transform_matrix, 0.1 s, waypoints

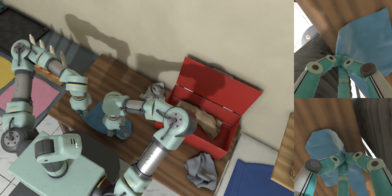R 318 -30 136, 0 0 -100, -63 77 0, 3, tips 0 -6 147, 9 7 147, -9 6 147. L 319 142 136, 0 0 -100, 100 -1 0, 0, tips 0 2 148, 6 -5 148, -7 -3 144. Base. Camera -84 -304 1232, 49 18 -85, 49 -87 10
right matrix: -0.774 -0.633 -0.003 0.318 -0.633 0.774 -0.004 -0.030 0.005 -0.001 -1.000 0.136; gripper: 0.003; thumb: 0.000 -0.006 0.147; index: 0.009 0.007 0.147; middle: -0.009 0.006 0.147
left matrix: 0.011 1.000 0.003 0.319 1.000 -0.011 0.004 0.142 0.004 0.003 -1.000 0.136; gripper: 0.000; thumb: 0.000 0.002 0.148; index: 0.006 -0.005 0.148; middle: -0.007 -0.003 0.144
base: 0.000 0.000 0.000

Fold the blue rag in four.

right matrix: -0.774 -0.633 0.008 0.318 -0.633 0.774 -0.003 -0.029 -0.004 -0.008 -1.000 0.136; gripper: 0.027; thumb: 0.000 0.019 0.129; index: -0.020 -0.012 0.122; middle: 0.021 -0.012 0.122
left matrix: 0.010 1.000 0.007 0.319 1.000 -0.010 0.004 0.142 0.004 0.007 -1.000 0.137; gripper: 0.034; thumb: 0.000 -0.024 0.128; index: -0.026 0.015 0.119; middle: 0.018 0.010 0.124
